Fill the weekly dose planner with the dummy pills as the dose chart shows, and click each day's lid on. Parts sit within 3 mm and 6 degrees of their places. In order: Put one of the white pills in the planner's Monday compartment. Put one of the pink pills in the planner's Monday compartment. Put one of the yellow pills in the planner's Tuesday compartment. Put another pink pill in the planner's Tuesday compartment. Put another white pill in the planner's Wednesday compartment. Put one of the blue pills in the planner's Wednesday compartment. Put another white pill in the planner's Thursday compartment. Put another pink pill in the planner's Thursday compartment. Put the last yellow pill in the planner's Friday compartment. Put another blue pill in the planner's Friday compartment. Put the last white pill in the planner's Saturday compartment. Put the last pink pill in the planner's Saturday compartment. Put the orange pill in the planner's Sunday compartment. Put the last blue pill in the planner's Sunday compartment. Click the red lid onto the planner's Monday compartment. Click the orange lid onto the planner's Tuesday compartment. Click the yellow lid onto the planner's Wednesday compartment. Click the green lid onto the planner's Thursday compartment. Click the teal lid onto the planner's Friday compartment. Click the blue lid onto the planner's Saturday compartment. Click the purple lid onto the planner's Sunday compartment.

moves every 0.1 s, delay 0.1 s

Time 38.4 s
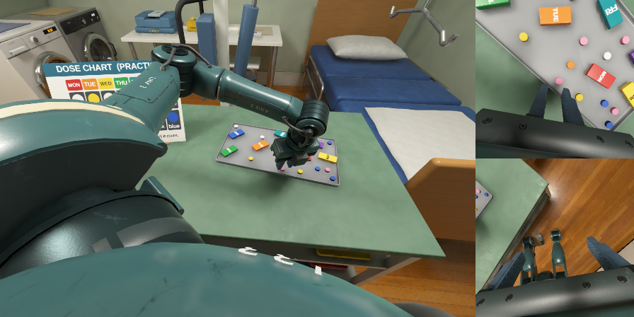C547 R597540255500600500571500429110e614496184 L539613346493597525596500526025e473542347 E545547

hold
hold
hold
hold
hold
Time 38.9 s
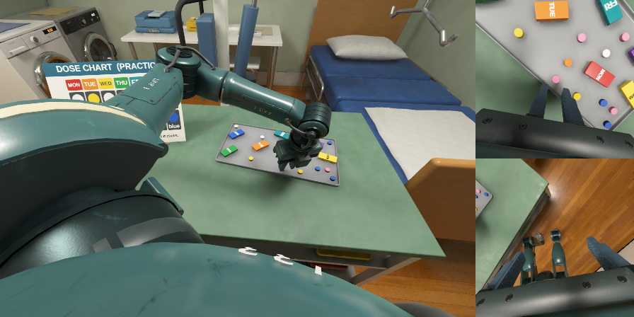C547 R597540255500600500571500429110e614496184 L539613346493597525596500526025e473542347 E545547

L499500501
hold
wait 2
L498506509
L497513517
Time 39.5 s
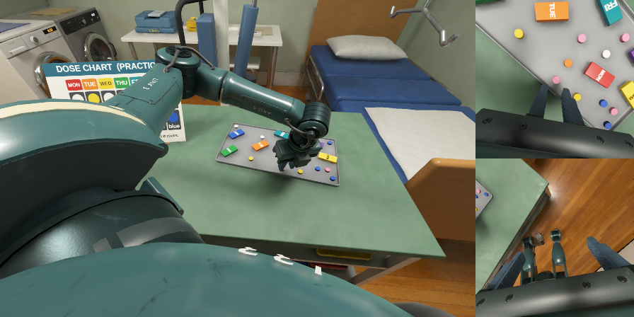C547 R597540255500600500571500429110e614496184 L539613346493597525597500526025e472542348 E545547

L497515514
L498513507501500500495
L499509502
L500505501
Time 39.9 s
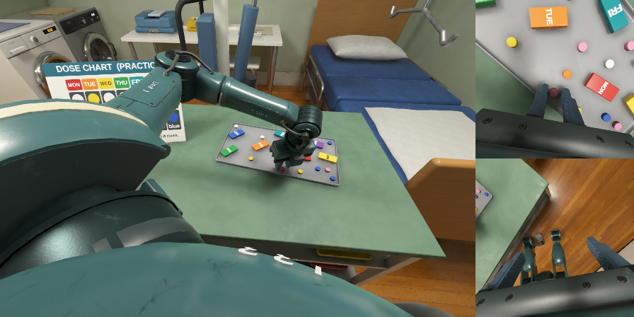C547 R597540255500600500571500429110e614496184 L538619351493596526596500526021e471545347 E545547

hold
hold
L500500500500500500496
hold
